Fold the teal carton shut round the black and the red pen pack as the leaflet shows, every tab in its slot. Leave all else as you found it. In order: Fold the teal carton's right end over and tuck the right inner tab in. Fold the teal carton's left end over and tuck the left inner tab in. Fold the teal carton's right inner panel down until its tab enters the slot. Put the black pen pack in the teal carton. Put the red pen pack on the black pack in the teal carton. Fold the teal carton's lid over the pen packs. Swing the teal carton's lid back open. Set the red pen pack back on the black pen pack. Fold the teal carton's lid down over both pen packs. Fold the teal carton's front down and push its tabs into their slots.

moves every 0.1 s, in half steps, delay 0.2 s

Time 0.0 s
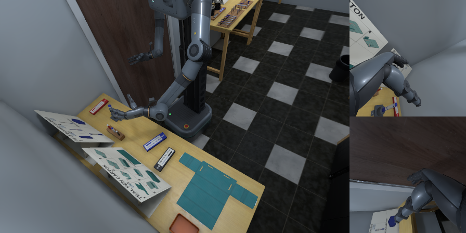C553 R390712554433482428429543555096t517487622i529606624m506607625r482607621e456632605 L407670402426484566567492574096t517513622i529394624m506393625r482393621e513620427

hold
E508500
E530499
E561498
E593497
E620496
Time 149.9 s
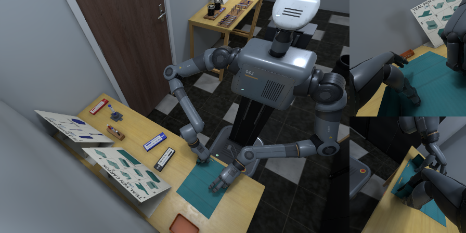C553 R512744352493600499575505434016t516530623i525562624m506562624r487542559e477668449 L529743317458590485559539571096t517512621i529394623m506393625r487460567e652701344

R498514501r500500504
R498514501t501502500i500501500r500499507
Rr500499508
Rt500503500r500500508
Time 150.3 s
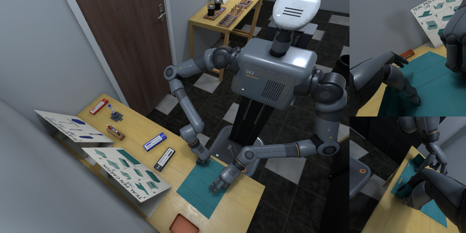C553 R512745352493600499575504434018t516529624i525563624m506563624r487541559e478668448 L529743317458590485558539571096t517511621i529394623m506393625r487460567e652701344

Rr500501507
R498516501506500498500t500504499r500501508
hold
hold
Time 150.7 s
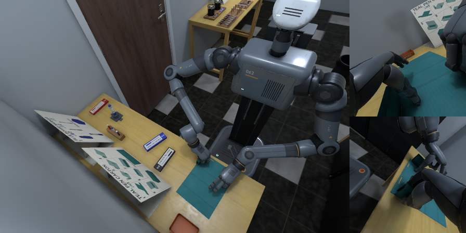C553 R512745352493600498575504434018t517529624i525564624m506563624r487540564e478668449 L529743317458590485558539571096t517511621i529394623m506393625r487460567e652701344

Rt500504499r500502507
Lt499506498
hold
Rt500505499
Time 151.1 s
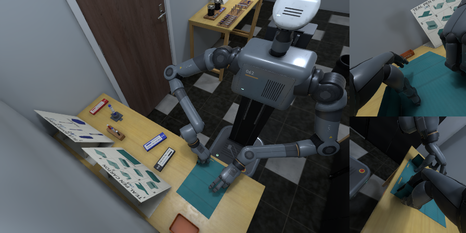C553 R512744351493600498575504434018t517529624i525564624m506563624r487539566e478668449 L529743317458590485558539571096t517511621i529394623m506393625r487460567e652701344

hold
hold
Rt501504499i500501500m500501500
R498516501503500500500t501498499i501506500m500506500
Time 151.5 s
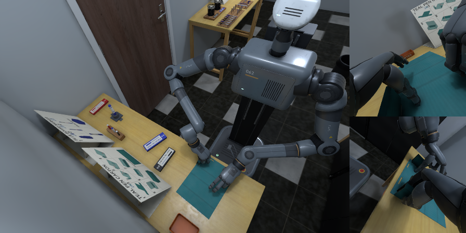C553 R512744351493600498575504434017t517530624i525564624m506563624r487540567e478668449 L529743317458590485558539571096t517512621i529394623m506393625r487460567e652701344

R500514503502500503500t501497499m500506500r500501504
R500510503t500496500
R498506504504500499500
R498494504503500498500t500497500
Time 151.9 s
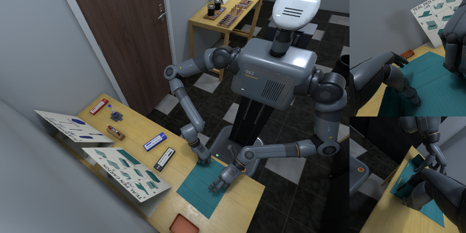C553 R512744351491600496575504434023t517528623i525568624m506568624r487540568e478668449 L529743317458590485559539571096t517512621i529394623m506393625r487460567e652701344

R496480505502500496500t500498500r500501502
R496468501498500494500r500500498e489472506
R498464501495500494500r500499496
R500462500
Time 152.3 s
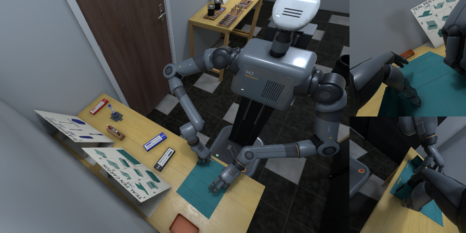C553 R512741352493600496575503434029t517524623i526570624m506569624r487541571e477666450 L528743317459590485559539571096t517513621i529394623m506393625r487460567e652701344

R500464500
R499464498
R499466498
R499478498
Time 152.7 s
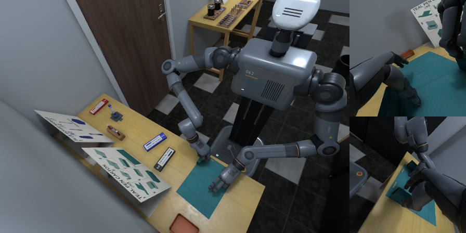C553 R512733352495600494575500434029t517524623i526570624m506569624r487540567e475661452 L528743317458590485559539571096t517513621i529394623m506393625r487460567e652701344

hold
hold
hold
hold
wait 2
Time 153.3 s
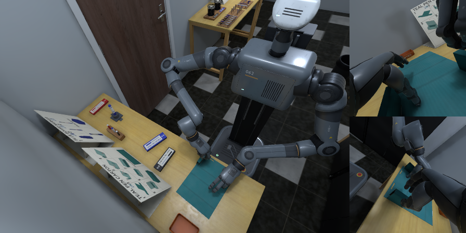C553 R512729352495600495575500434029t517524623i526570624m506569624r487540567e475658453 L528743317459590485559539571096t517513621i529394623m506393625r487460567e652701344

hold
hold
hold
hold
hold
hold
Lt500504498
hold
hold
hold
hold
hold
hold
Lt499505498
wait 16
Lt498505498
hold
hold
hold
hold
hold
hold
Lt499505498
hold
hold
hold
hold
hold
hold
hold
hold
hold
Lt500505498
hold
hold
hold
hold
hold
hold
hold
hold
hold
hold
hold
hold
hold
hold
Lt499504498
hold
hold
hold
hold
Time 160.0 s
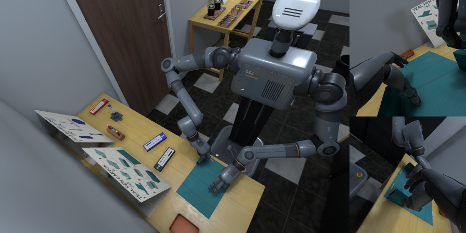C553 R512729352495600495575500434029t517524623i526570624m506569624r487540567e475658453 L528744317459590485559539571096t517512621i529394623m506393625r487460567e652701344

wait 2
R500500500498500501500t500499500i500501500m500501500 L502506499t499501500i500502501
R504504502490500510500t500495500i500505500m500505500 L496486498500500500500t499494502i499509501m500506500
R508508507480500517500 L488466497502500496500t500493503m500510500
R510508510474500522500 L464472492507502490500m500505500
R510508510474500522500 L446498491512504483500i500501500m500504500
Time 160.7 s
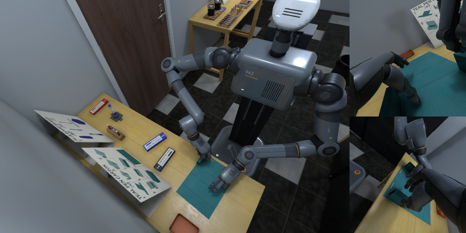C553 R512730352490599489575500434035t517521623i526573624m506572624r487540567e475658454 L528742317459590486559538572094t517509622i528401625m506397625r487460567e652701344

R507510510474500522500m500501500 L436512491514506479500
R509512508474500522500 L438516491514506479500t500502499m500501500e421484465
R512514509472498523500 L458522494510504487500t500499500i500503500m500503500r500500499e443488478
R510518507475498524500 L482526496505500494500t500499500i500501500m500501500r500501500
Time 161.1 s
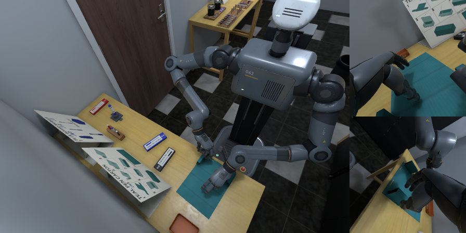C553 R513731354474592471575500434039t517519623i526574624m506575625r487540567e479662463 L516742315471596496565523572085t517504624i528403625m506403625r487460567e639699336

R506534508480500520500 L496526501t500496501i500501500m500502500r500500499
R503550508484500515500 L498524501t500499500i500498500m500499500r500500501
R501538504490500507500 L502522499
R500516500497500502500 Li500499500
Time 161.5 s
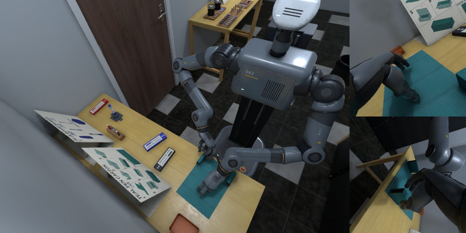C553 R515735355462582457575500434039t517519623i526574624m506575625r487540567e489673472 L512746314476597500567517573083t516504624i528405625m506404625r487460566e630698334

R496504498 L502522499498500501500t501499500
Lt501498500
R499500498
Rt500502500i500498500m500497500 L503520500t501497500
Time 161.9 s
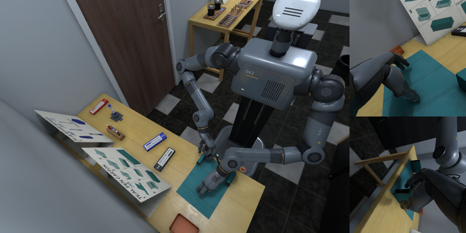C553 R515740355459579453575500434039t517519623i526574624m506575625r487540567e494677475 L512746314477597501567516572085t516505623i528403625m506403625r487460567e630698334

Rt500508500i499492500m500492500
Rt500511500i499489500m500488500 Lt502497500
Rt500510500i499489500m500488500
Rt500509500i499493500m500496500 Lt502496501
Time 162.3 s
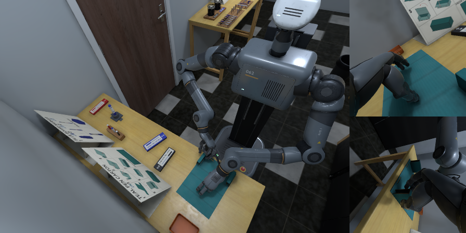C553 R515740355459579453575500434029t517524623i526569625m506570625r487540567e494677475 L512746315477597501567515572085t516505623i528403625m506403625r487460567e630698334

Rt500507500i500495500m500502499
Rt500500499i500499500m500497499
Rt501504498i500496498m500493498r500500498 Lt502496501
Rt501509497i499493498m500492498r500500497
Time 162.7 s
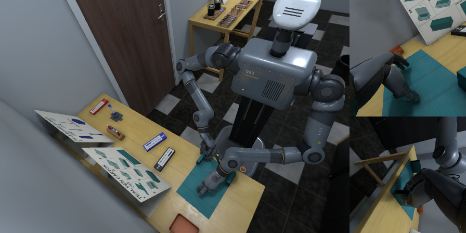C553 R515740356459579453575500434016t517531624i525562625m506565625r487540567e494677475 L512746315477597501568515572084t516504623i528403625m506403625r487460567e630698334

Rt501512497i500494498r500500497 Lt503495502
Ri500494498m500494498r500500497
Rt501513496r500500497
Rr500500497
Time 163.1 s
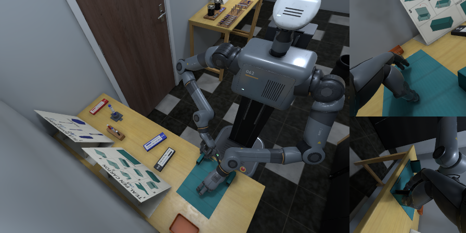C553 R515740355459579453575500434014t517531623i525561624m506562624r487540564e494677475 L512746315477597501568515572084t516504623i528403625m506403625r487460567e630698334

Rr500500497
R498500497502500499500 Lt503495501
R494492492507500492500t502512497r500501497 L503520498
R489484486515500486500
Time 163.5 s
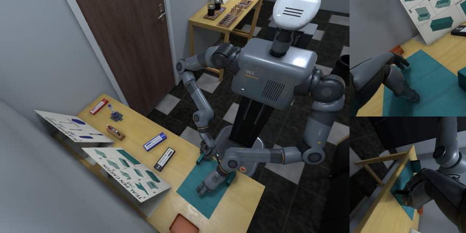C553 R515740355460579454575500434014t517531623i525561624m506562624r487540560e494677475 L512746315477597501568515572084t516504624i528403625m506403625r487460567e630698334

R484480479521500482500 L502520499
R478478474526500478500r500501499
R474476469528500477500 Lt503495500
R473478468528500477500
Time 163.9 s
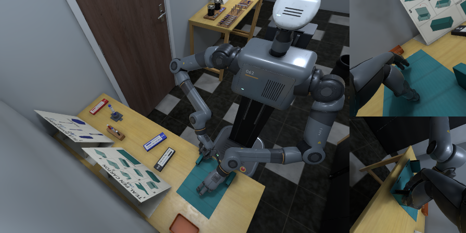C553 R513737353469588464575500434014t517530623i525560624m506562624r487541557e486671468 L512746315477597501568515572083t517503624i528403625m506403625r487460567e630698333

R472482466526502475500 Lt502496500
R471486465526502475500
R472490463526500475500 Lt502498501
R472494463526500475500
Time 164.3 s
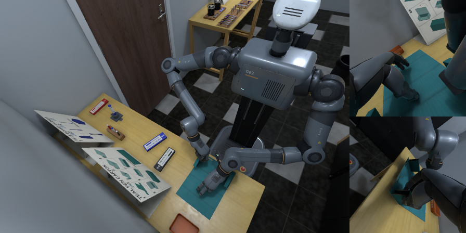C553 R508733348485597483575500434014t517530623i525560624m506562625r487542557e475659454 L512746315477597501568515572081t517501623i528403625m506403625r487460567e630698334

R472500463526500478500 Lt501500500
R477504467521500482500 Lt501501500
R488506481
R502506499497502502500 Lt501502500
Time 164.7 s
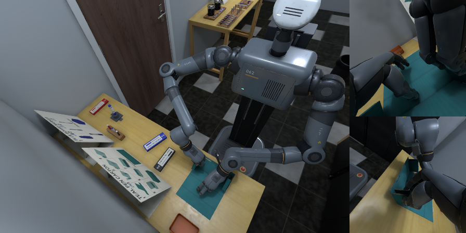C553 R504731343502600503576501435014t517530623i525560624m506562625r487542557e472657440 L512746315477597501567516572080t518500624i528403625m506403625r487460567e630698334

R514508515484502515500
R522508526474500522500 Lt501502500
R524510529471500524500
R526514528469500526500 Lt501503500
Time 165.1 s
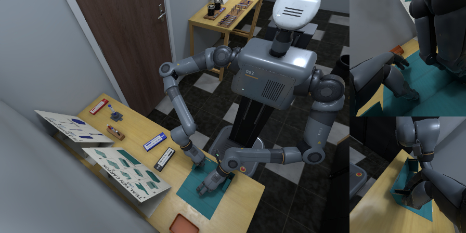C553 R505731344496600497575501434014t517530623i525560624m506562625r487542557e472657441 L512746314477597501567516572081t517501624i528403625m506403625r487460567e630698334

R526516528471500524500
R525516526473500520500t501513496i500496499m500493497r500501499 L503520500t501503500
R516508515482500513500
hold
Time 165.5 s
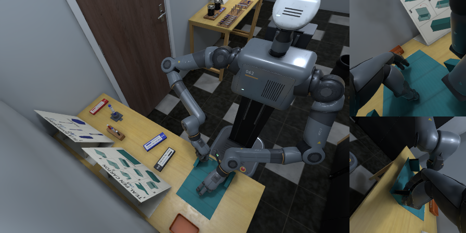C553 R510734350478595476575501434014t517530623i525560624m506562625r487542557e475658454 L512746314477597501567516572082t517502624i528403625m506403625r487460567e630698334

Lt500501500
hold
Rt501510497i500497499m500495498 L504514499
Rt500503500i500499500m500498500 L507484500t500499500
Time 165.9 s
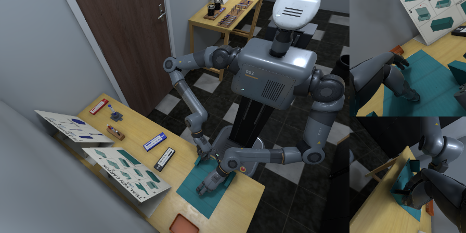C553 R511734351475592471575500434014t517530623i525560624m506561624r486543556e478661459 L512746314477597501567516572085t517504624i528403625m506403625r487460567e630698334

R500500497t500499500i500501500m500501500 L509448496
R502498499t500499500i500501500m500501500 L505420494e510484477
R501492502t500499500i500502500m500502500 L506414495e505480474
R501464502t500498500i500503500m500502500 L508416497e505482476
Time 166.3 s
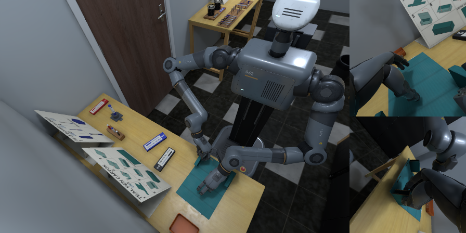C553 R511734351475592471575500434017t517528624i525561624m506563625r486543556e478661459 L513739314476597500567517572084t517504624i528403625m506403625r487460567e631697333

R498432501t500495500i501507500m500506500r500499502 L512420496e506482478
R494416499t500490500i501512500m500511500r500499505 L528426491496504501500
R487418500503498498500t500485500i501516500m500515500r500499506 L545438486491506502500
R456446501510496493500t500483500i502517500m500517500r500499505 L557456482489508506500
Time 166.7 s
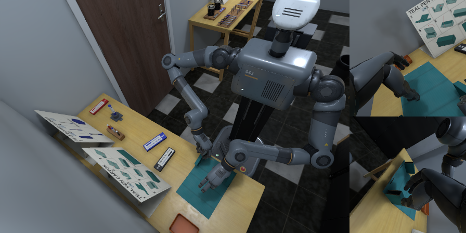C553 R511724351475592471575500434026t517525624i525567624m506567625r487542557e476656460 L515720313475597499567518572084t517503624i528403625m506403625r487460567e633693327

R420474503514496489500t500482500i502517500m500517500r500499505 L561472481489510506500
R396490501516496485500t500485500i501515500m500515500r500499504 L563480480488510504500
R386496501520496483500t500491500 L569480478486510505500e587470499
R382498504521496482500 L572478479485512506500e592462503
